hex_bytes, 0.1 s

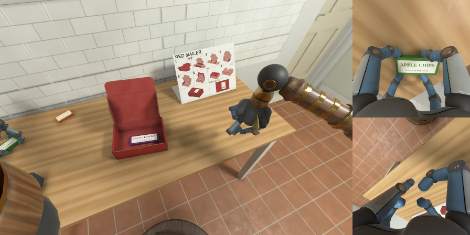R 292 573 418, 0 100 3, -48 -3 88, 15, tips 0 0 179, 34 0 132, 0 34 132, -34 0 132. L -861 711 434, 0 100 0, 34 0 -94, 78, tips 0 49 178, 51 1 178, -2 -49 178, -52 -2 178. Base. Camera 728, 0 76 65, 100 0 0

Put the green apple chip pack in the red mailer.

800800800800800800EC2800800800800800800800800800800800800800800800800800800ACE800800800800800800800800800800800800800800800
